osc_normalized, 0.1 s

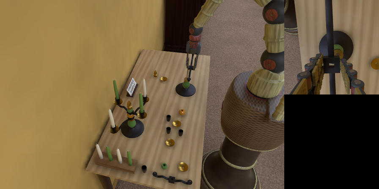R 450 -237 252, 0 0 -100, 99 10 0, 32. Base. Camera 301 1000 1177, 28 -66 -70, -94 -35 -5

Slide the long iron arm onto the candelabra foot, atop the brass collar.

[0.026, -0.027, -0.002, 0.000, 0.000, 0.000, 0.99, 0.000, 0.000, 0.000]
